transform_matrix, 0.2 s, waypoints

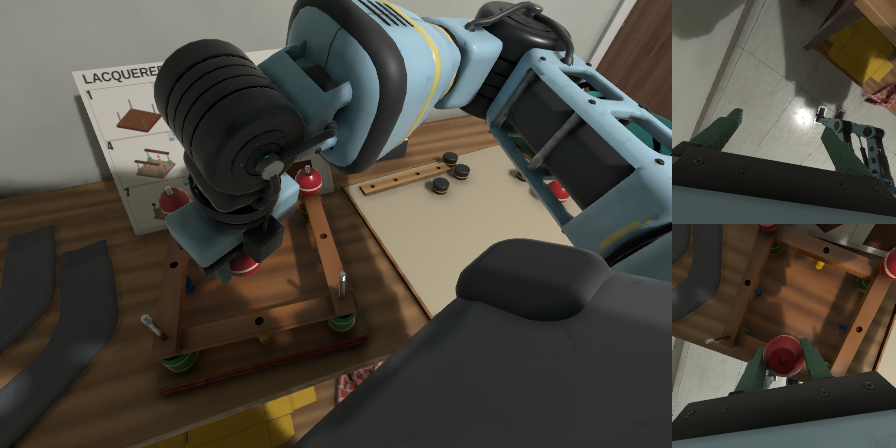R 434 -102 173, 30 5 -95, 19 -98 0, 45. L 303 547 156, 0 0 -100, 0 -100 0, 110. Base. Head -39 47. Camera 190 -50 468, 53 -43 -73, -63 -78 0
right matrix: 0.936 0.186 0.299 0.434 0.179 -0.982 0.053 -0.102 0.304 0.004 -0.953 0.173; gripper: 0.045
left matrix: 1.000 0.001 0.000 0.303 0.001 -1.000 0.001 0.547 0.000 -0.001 -1.000 0.156; gripper: 0.110
base: 0.000 0.000 0.000
head: -0.679 0.818

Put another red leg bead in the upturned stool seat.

right matrix: 0.924 0.238 0.300 0.432 0.227 -0.971 0.072 -0.053 0.309 0.002 -0.951 0.180; gripper: 0.035
left matrix: 1.000 0.001 0.000 0.303 0.001 -1.000 0.000 0.548 0.000 0.000 -1.000 0.156
head: -0.678 0.819
